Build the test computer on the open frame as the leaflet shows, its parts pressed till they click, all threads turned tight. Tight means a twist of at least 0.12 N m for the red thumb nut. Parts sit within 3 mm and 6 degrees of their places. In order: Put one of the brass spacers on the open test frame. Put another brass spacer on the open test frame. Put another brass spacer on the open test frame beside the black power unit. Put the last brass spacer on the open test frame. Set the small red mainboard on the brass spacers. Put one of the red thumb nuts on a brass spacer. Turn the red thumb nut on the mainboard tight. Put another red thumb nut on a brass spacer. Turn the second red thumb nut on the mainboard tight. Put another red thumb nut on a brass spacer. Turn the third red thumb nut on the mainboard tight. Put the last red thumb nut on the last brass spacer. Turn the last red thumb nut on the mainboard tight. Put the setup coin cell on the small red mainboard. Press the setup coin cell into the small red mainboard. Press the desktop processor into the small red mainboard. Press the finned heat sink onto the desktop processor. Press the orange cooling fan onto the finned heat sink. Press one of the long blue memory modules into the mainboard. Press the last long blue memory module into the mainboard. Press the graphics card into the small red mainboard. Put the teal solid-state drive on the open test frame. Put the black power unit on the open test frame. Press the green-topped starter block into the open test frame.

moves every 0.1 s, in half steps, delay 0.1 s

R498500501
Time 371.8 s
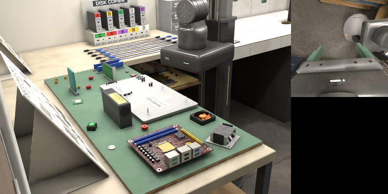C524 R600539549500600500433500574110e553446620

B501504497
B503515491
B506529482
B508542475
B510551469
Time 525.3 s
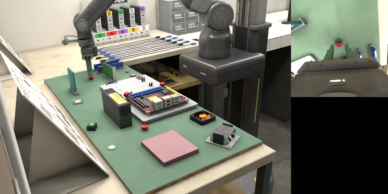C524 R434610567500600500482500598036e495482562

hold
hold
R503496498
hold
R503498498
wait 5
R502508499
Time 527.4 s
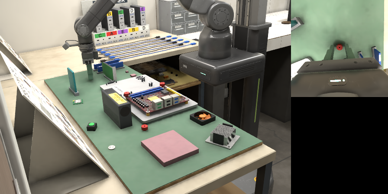C524 R434615567500600500481500598031e493485561

hold
hold
R502498499
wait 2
R503488498
R507476496500498500500
R521464484500490500500
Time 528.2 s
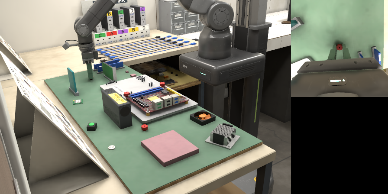C524 R434614567500600500482500598019e494484561

R536460470500482500500
R558466453500468500500
R574474439500456500500
R581482435500446500500
R582486434500442500500
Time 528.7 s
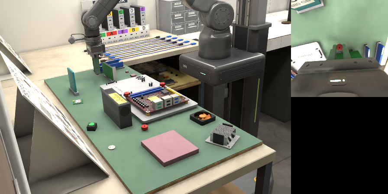C524 R446606557500600500459500591019e504475556

R582488434500438500500
R580490434500434500500
R579492436499432498500
R577490437499432498500
R574490439500432500500
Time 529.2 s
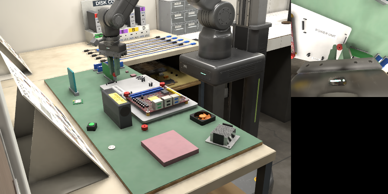C524 R467603539500600500415500552019e518467547

R572490440500434500500
R572490440499434498500
R573492442499432498500
R573490442499432498500
R573490442497434499500
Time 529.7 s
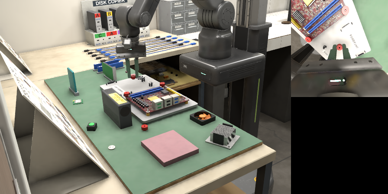C524 R487601522500600501400500490019e531462539

R576490440498434501500
R577490437500432500500
R579490436499434498500
R579490436499436498500
R579490436499438498500
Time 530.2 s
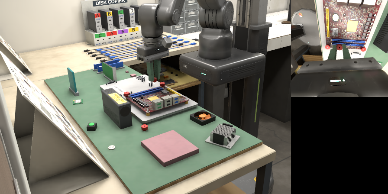C524 R507598505500600500426500433019e546459533

R579494436499442498500
R574500439500452500500
R564506447500462500500
R549516460499472498500
R532524475499482498500
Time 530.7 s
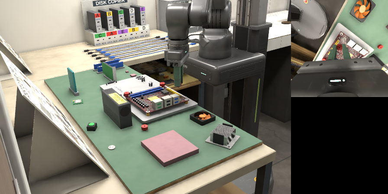C524 R528598488499600501467501405019e558460526

R516524488
R505516497497498499500
R501508502
R499502503500500500500
hold
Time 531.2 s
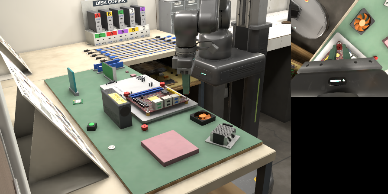C524 R532603485500600500476500403019e559463520

hold
hold
hold
R499498503
R498500504
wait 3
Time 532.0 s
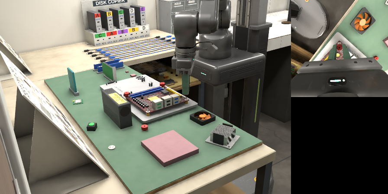C524 R532603485500600500476500403019e559463520

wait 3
R501502502
R501506502
R501510502
R501510502
R500512504
R500512504
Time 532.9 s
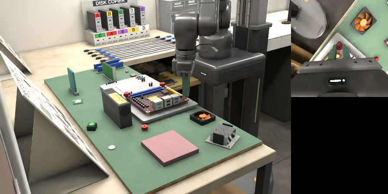C524 R532605485500600500476500403019e558464518

R499510503
R501504502
hold
hold
R499500503500546500500
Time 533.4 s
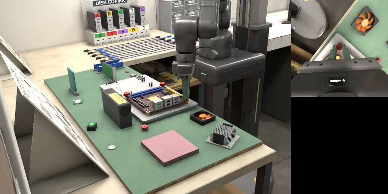C524 R532607485500600500476500403019e558465517

R499500503500592500500
R499500503500608500500
R499500503500608500500
R499500503500608500500
R499500503500610500500
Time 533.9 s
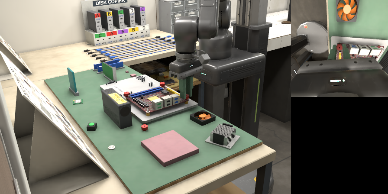C524 R532607485500600500416500445019e558465517

R499500503500610500500
R499500503500608500500
R501500502500608500500
R501500502500610500500
R501500502500610500500
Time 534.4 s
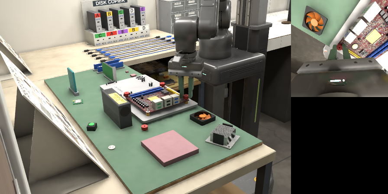C524 R532607485500600500410500543019e558465517

R501500502500610500500
R501500502500610500500
R501500502500608500500
R501500502500608500500
R501500502500610500500
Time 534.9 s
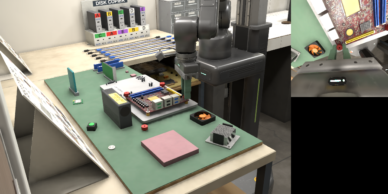C524 R532607485500600500490500600019e558465517

R501500502500610500500
R501498502500608500500
R501498502500608500500
R501498502500610500500
R501498502500610500500
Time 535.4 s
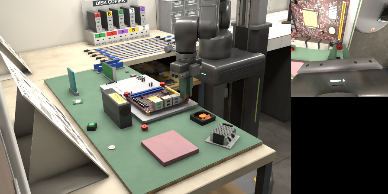C524 R532607485500600500580500560019e558465517

R501498502499602498510
R501498502499564498508
hold
hold
R501500502500500500500
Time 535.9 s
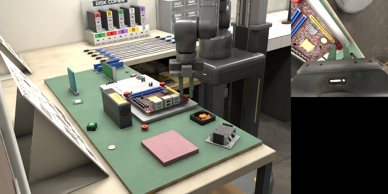C524 R532607485500600500600500494028e558465517

hold
hold
R499498503
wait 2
R501498502500484500500
R501498502500464500500
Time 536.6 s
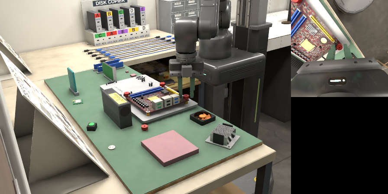C524 R532607485500600500600500496027e558465516

R499498503500434500500
R499498503500408500500
R501498502500396500500
R501500502500392500500
R499500503500392500500
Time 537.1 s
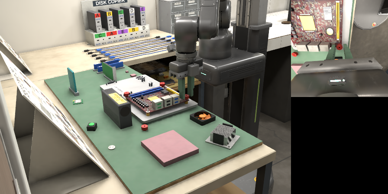C524 R532607485500600500576500566027e558465517

R499498503500392500500
R501498502500392500500
R501498502500392500500
R499500503500392500500
R499500503500392500500
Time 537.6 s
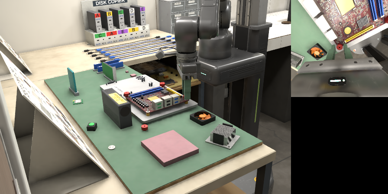C524 R532607485500600500484500599027e558465517

R501498502500392500500
R501498502500392500500
R499498503500392500500
R499500503500392500500
R501500502500392500500
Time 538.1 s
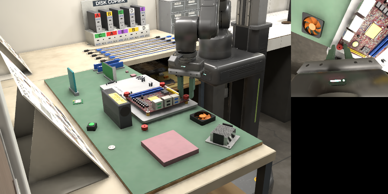C524 R532607485500600500408500538027e558465517

R501498502500392500500
R499498503500392500500
R499498503500392500500
R501500502500392500500
R501498502500392500500
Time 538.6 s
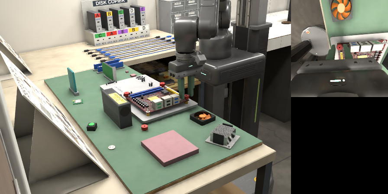C524 R532607485500600500419500441027e558465517

R499498503500392500500
R499498503500394500500
R501500502498394501500
R500500500498392501500
R499498503500392500500
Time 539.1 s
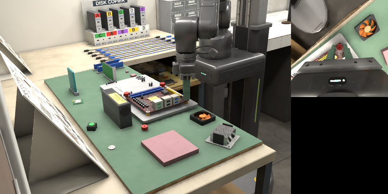C524 R532607485500600500507500400027e558465517

R499498503500392500500
R501498502500392500500
R501500502500400500500
R499500503500436500500
R499498503
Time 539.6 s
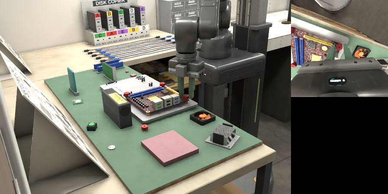C524 R532607485500600500585500448027e558465516

hold
R501498502500500500474
hold
hold
hold
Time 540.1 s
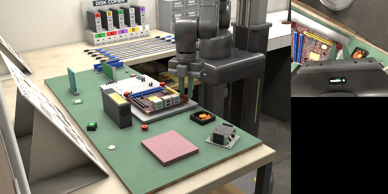C524 R532607485500600500587500452018e558465517

hold
hold
R501500502500548500500
R501500502500594500500
R501500502500608500500
R501500502498610501500
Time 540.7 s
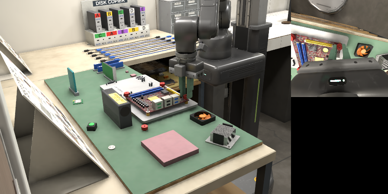C524 R532607485500600500566500425018e558465517

R501500502498610501500
R501500502500610500500
R501500502500612500500
R501500502500612500500
R501500502500610500500
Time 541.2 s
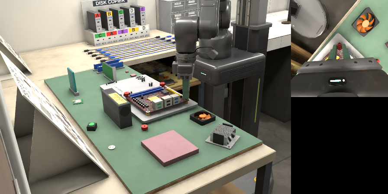C524 R532607485500600500469500405017e558465517

R499498503500610500500
R499498503498610501500
R501498502498610501500
R501498502500610500500
R501498502500612500500
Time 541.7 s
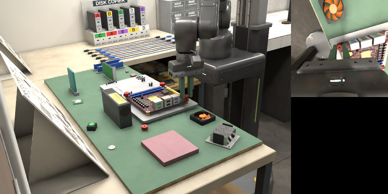C524 R532607485500600500402500479017e558465517

R501498502500612500500
R501498502500610500500
R501498502500610500500
R501498502500610500500
R501498502500612500500
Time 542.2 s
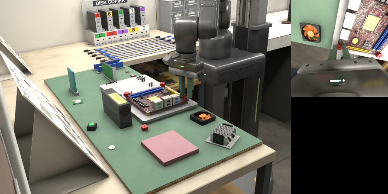C524 R532607485500600500432500574017e558465517

R501498502500612500500
R501498502500610500500
R501498502500610500500
R501498502498610501500
R501498502498610501500
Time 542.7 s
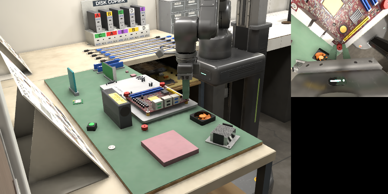C524 R532607485500600500529500596017e558465516

R501498502500612500500
R501498502500612500500
R501498502498610501500
R501498502500602500510
R501498502500564500500
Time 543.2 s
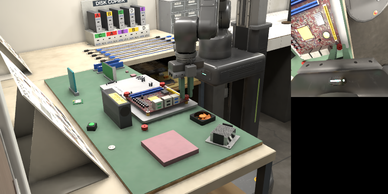C524 R532607485500600500597500523017e558465517

R501498502498524501500
hold
hold
hold
hold
hold
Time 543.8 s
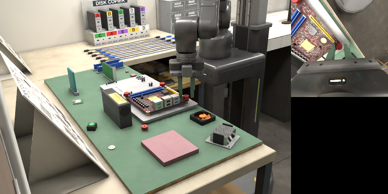C524 R532607485500600500600500494027e558465517

R499498503500454500500
R499498503500408500500
R499500503500390500500
R501500502500390500500
R501498502500390500500
